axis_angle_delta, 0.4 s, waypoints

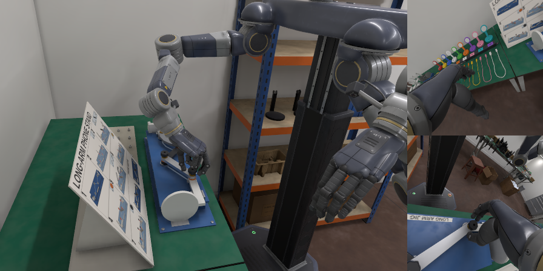R 409 -25 97, 0 0 -100, -75 66 0, 36, tips 15 21 125, 24 72 126, 7 72 126, -10 41 59, -22 40 54. L 338 398 279, 0 0 -100, -100 0 0, 96, tips 15 12 123, 21 -106 124, 4 -106 125, -13 -107 122, -28 -104 102. Base. Camera 781 629 613, -46 -75 -47, -87 50 6

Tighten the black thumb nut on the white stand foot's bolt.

right position: -0.1 0.0 0.0; rotation: 0.00 0.00 1.00 43.9; gripper: 3.5; thumb: 0.0 0.0 0.0; index: -0.1 0.0 0.0; middle: 0.0 -0.1 -0.1; ring: 0.0 -0.1 0.6; little: 0.1 -0.1 0.4
left position: 0.0 0.0 0.0
base: 0.0 0.0 0.0
